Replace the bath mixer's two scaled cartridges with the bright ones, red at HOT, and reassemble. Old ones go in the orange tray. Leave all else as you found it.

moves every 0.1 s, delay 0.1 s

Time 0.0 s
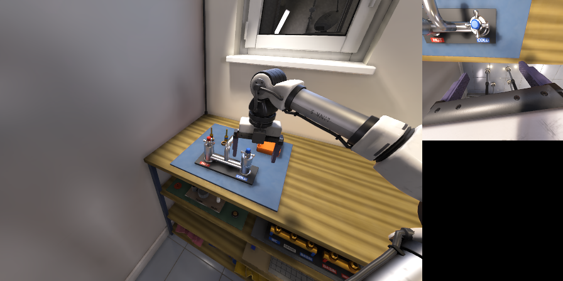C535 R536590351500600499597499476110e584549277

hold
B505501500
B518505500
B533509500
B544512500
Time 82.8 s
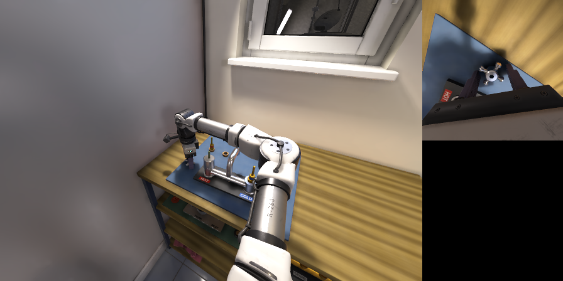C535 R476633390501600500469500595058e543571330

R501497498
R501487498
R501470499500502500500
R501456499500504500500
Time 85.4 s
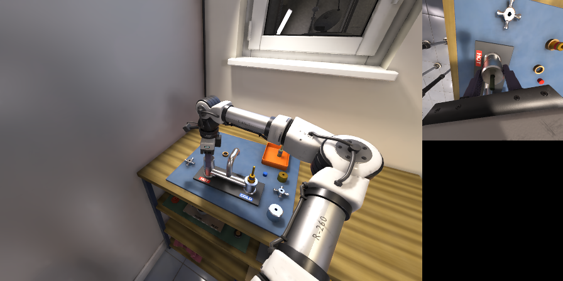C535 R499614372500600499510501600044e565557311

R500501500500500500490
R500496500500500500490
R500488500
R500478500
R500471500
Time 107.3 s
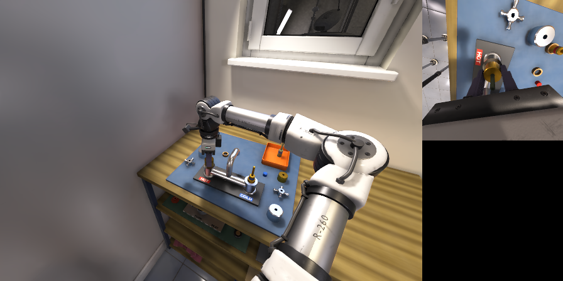C535 R499614372500600500491500600035e565554310

R500500500500452500500
R500500500500447500500e503517504
R500500500500447500500
R500500500500447500500
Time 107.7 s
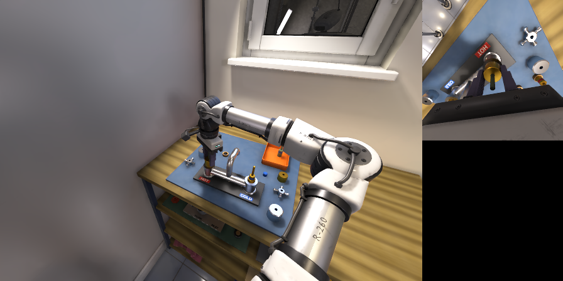C535 R499614372500600500431501573035e566560311

R501500500500447500500
R501500500500447500500
R501500500500447500500
R501500500500446500500
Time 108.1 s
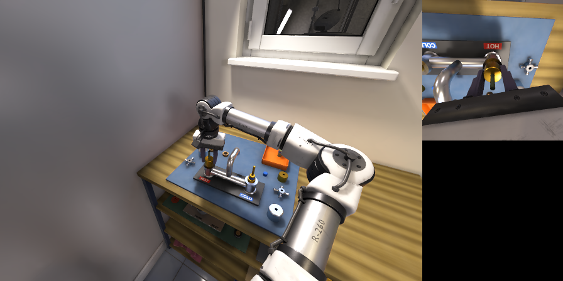C535 R499614372500600499400500494035e566565312

R501500500500446500500
R501500500500447500500
R501500500500447500500
R501500500500447500500
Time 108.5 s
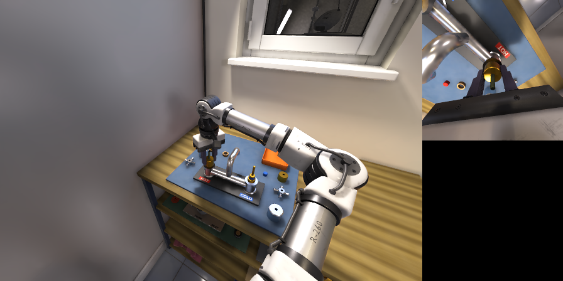C535 R499614372500600499426500433035e566569313

R501500500500447500500
R501500500500446500500e501498499
R501500500500446500500
R501500500500447500500
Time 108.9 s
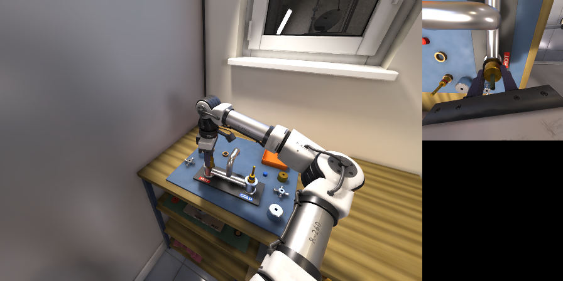C535 R499614372501600499495499400035e566570314

R501500500500447500500
R501500500500447500500e501496498
R501500500500447501500e501491497
R501500500500447501500
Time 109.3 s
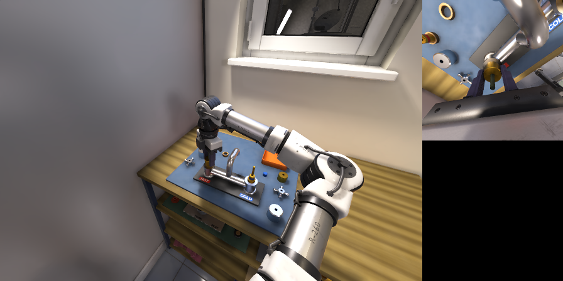C535 R499614372501600499566499425035e566569314

R501500500500446500500
R501500500500446500500
R501500500500447501500e500493498
R501500500500447501500
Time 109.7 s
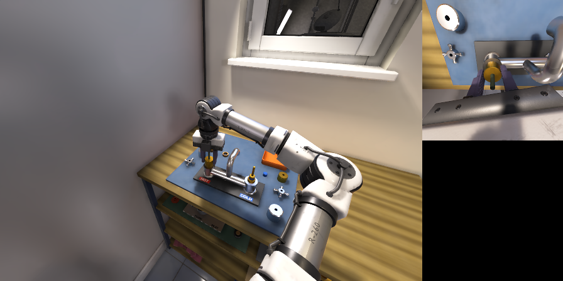C535 R499614372501600499600499493035e566570314

R501500500500447501500
R501500500500446501500
R501501500500458501500
R501501500500479501500
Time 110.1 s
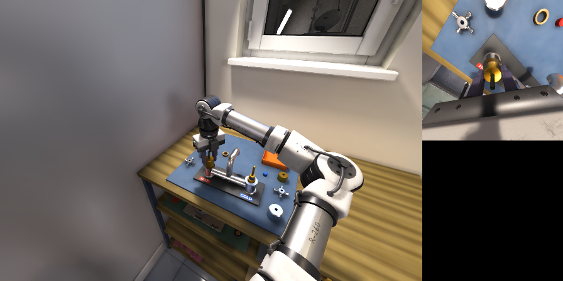C535 R499614372501600499577500564035e566571314

hold
hold
R501501500500500501512
hold
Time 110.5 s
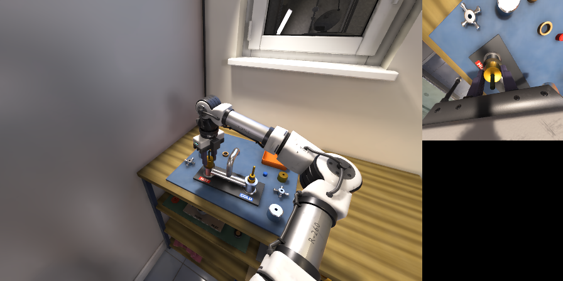C535 R499614372501600499576500565035e566572314

hold
hold
R499500500500504500500
R499500500500522500500
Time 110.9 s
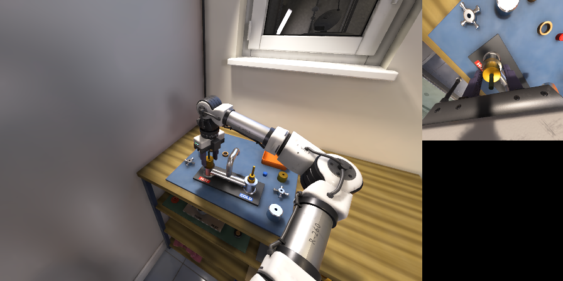C535 R500614372500600499577500564047e567572314

R499500500500542500500
R500499500500552500500
R500499500500553500500
R500500500500553500500
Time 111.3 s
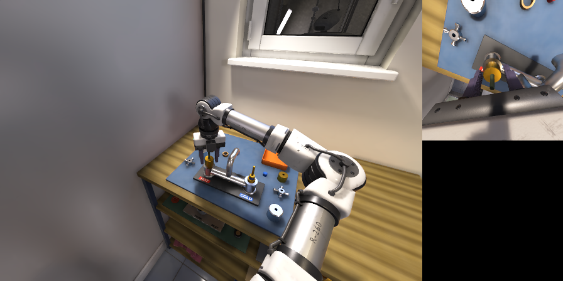C535 R499614372501600499600499492047e566568313

R500500500500553500500
R500500500500553500500
R500500500500553500500
R500500500500554500500
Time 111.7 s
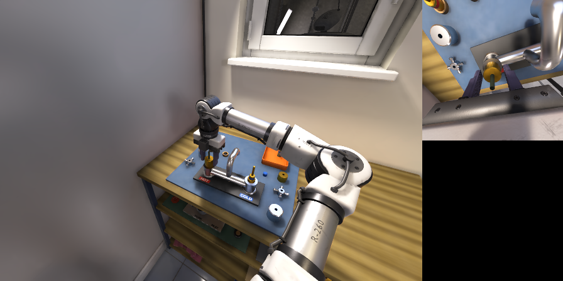C535 R499614372501600499565499424047e566564312

R500500500500554501500
R500500500500553500500
R500500500500553500500
R499500500500553500500
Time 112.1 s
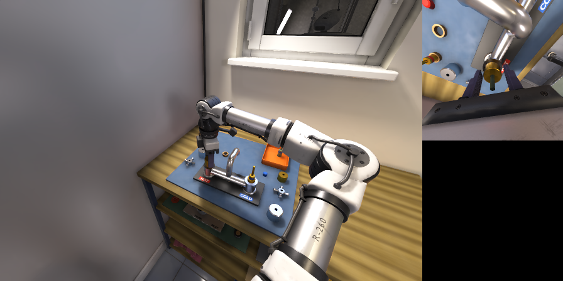C535 R499614372501600499493499400047e565559311

R500500500500553500500
R500500500500553500500e499496499
R501500500500554500500e501500499
R500500500500554500500
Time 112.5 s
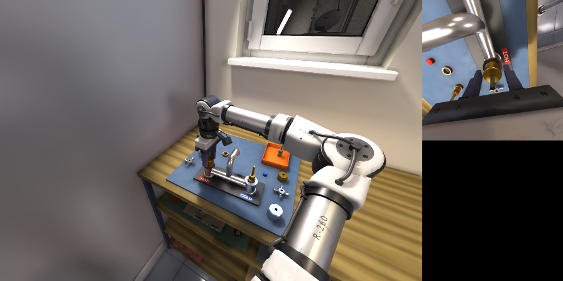C535 R499614372500600499432500427047e565556310

R500500500500553500500e500500500
R499500500500553500500e501503501
R500501500500553500500
R500500500500553500500e500500500
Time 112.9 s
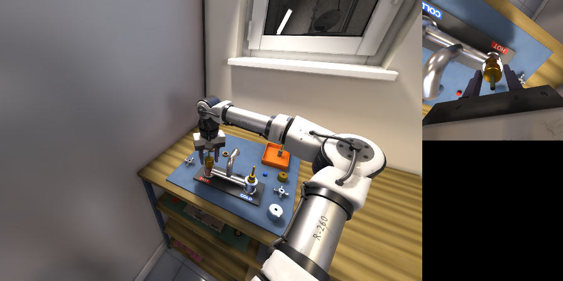C535 R499614372501600499400501505047e565555310

R500499500500553500500e501503500
R500500500500554500500e500500500
R500500500500554500500e500502501
R500500500500553500500
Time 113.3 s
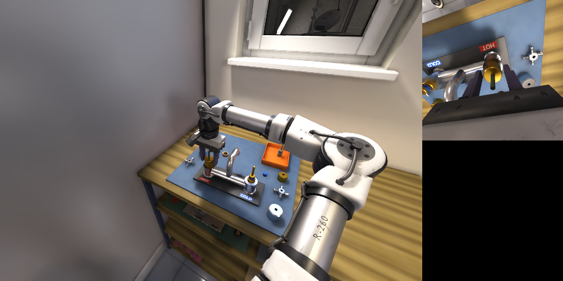C535 R499614372500600500426501567047e565556310

R500500500500553500500e499497499
R500499500500553500500e500503501
R500500500499550500500
R500501501500532500500
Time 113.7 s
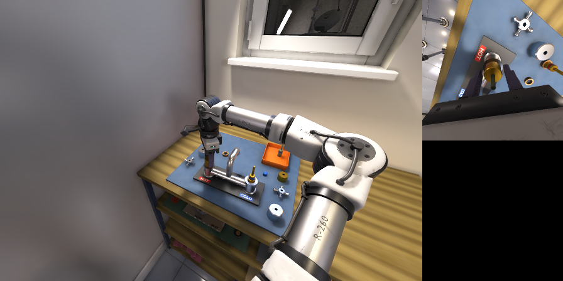C535 R499614372501600499499501600047e565555310

R500500500500512500500
hold
hold
R500500500500500500460
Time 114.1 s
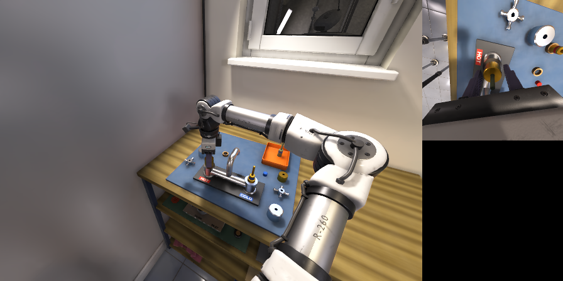C535 R499614372500600499503501600047e565554310

R500500500500500500460
R500500500500500500460
R500500500500500500460
R500500500500500500490
R500500500500500500490
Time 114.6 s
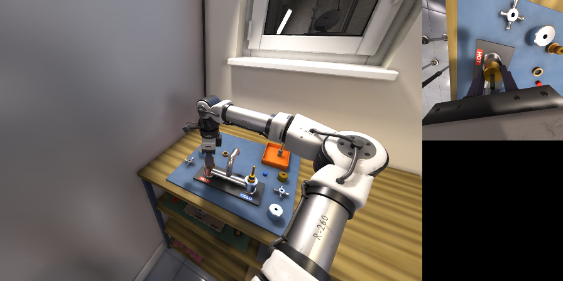C535 R499614372500600499503501600035e565554310

R500500500500496500490
R500500500500478500500
R500500500500459500500e503514504
R500500500500449500500
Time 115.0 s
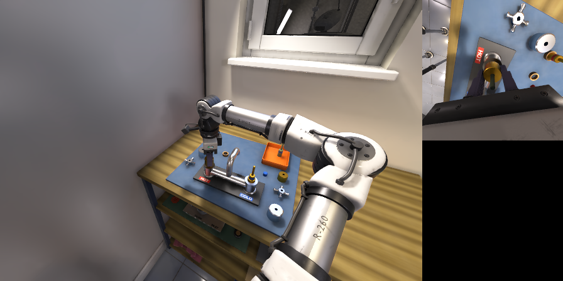C535 R499614372500600499473501596035e565557310

R500500500500447500500
R500500500500447500500
R500500499500447500500
R500500499500446500500
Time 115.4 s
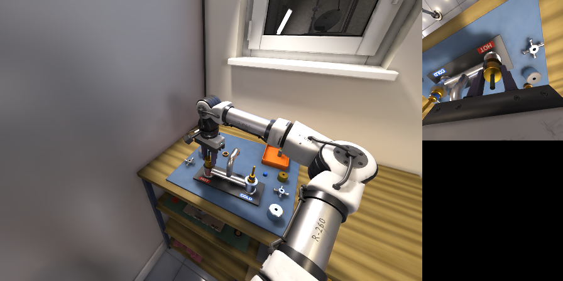C535 R499614372501600499414501550035e566562312

R500500499500446500500
R500500499500447500500
R500500499500447500500
R501500499500447500500e502514502
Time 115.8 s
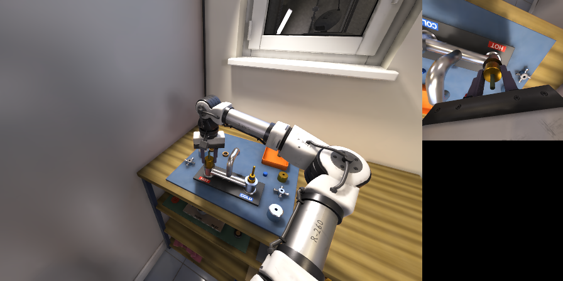C535 R499614372501600499406500466035e566566313

R501500499500446501500
R501500499500446500500
R501500499500447500500e501499499
R501500499500447501500e501492497
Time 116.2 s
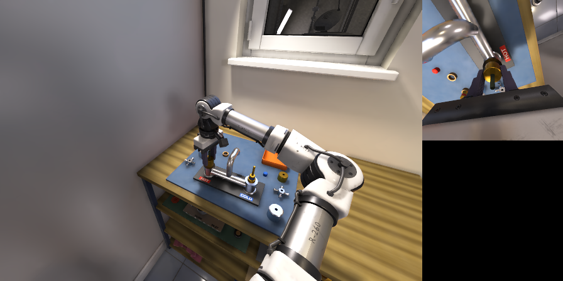C535 R499614372501600499457500410035e566570314

R501500499500447500500
R501500500500447500500
R501500500500446500500
R501500500500446500500e501495498
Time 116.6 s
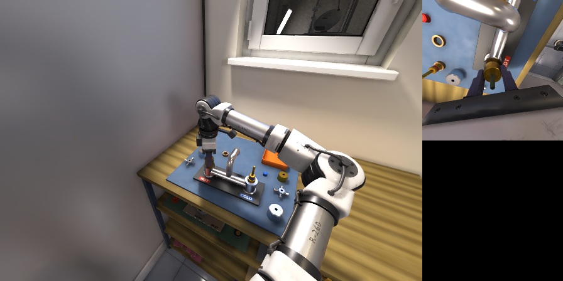C535 R499613372501600500524499403035e566570314

R501500500500447500500
R501500500500447500500
R501500500500447500500
R501500500500447500500e500497499
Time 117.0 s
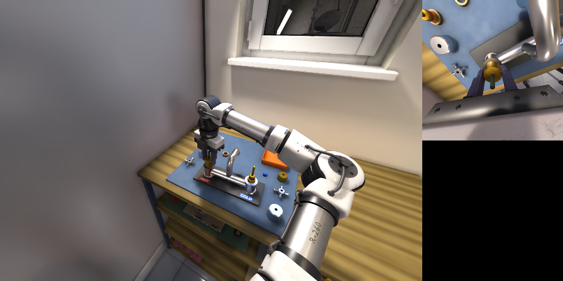C535 R499614371501600499590499456035e566571314

R501499500500447500500e500492498
R501499500500446500500
R501499500500446500500
R500499500500447500500
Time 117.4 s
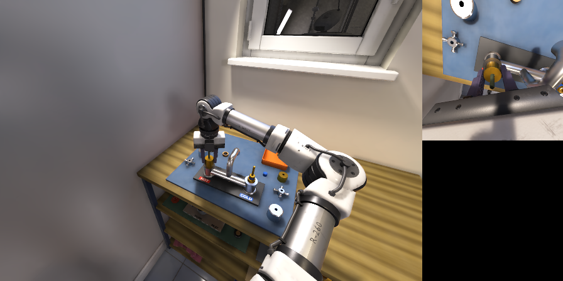C535 R499613371500600499597500523035e567570314

R500498500500451500500
R500499500500468500500
hold
hold
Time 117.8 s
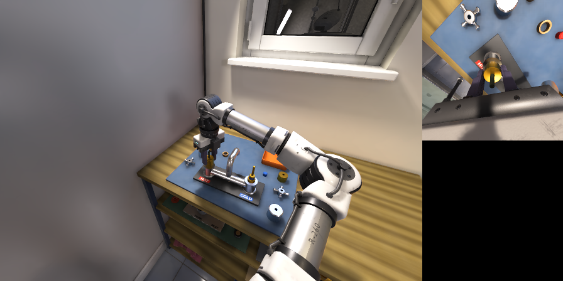C535 R499613372500600499576500565035e566572314

R500499500
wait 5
R500490500
R500479500
R499465500500501500500
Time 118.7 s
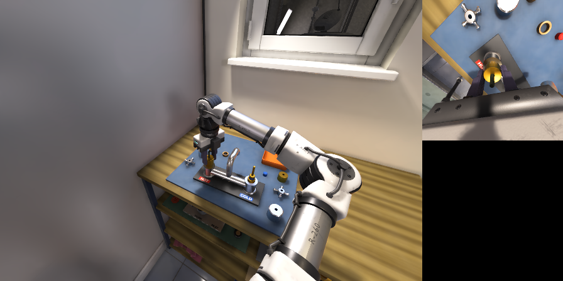C535 R499610371500600499576501564035e566570314

R499457500500504500500
R496457500500506500500
R492466500500507500500
R483485501500507500500
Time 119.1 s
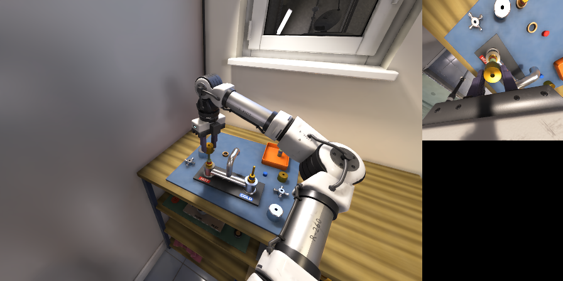C535 R498592372500600499581500559035e562561315

R475503501500507500500
R468521502500508500500
R464533502500508500500
R465541502500507500500
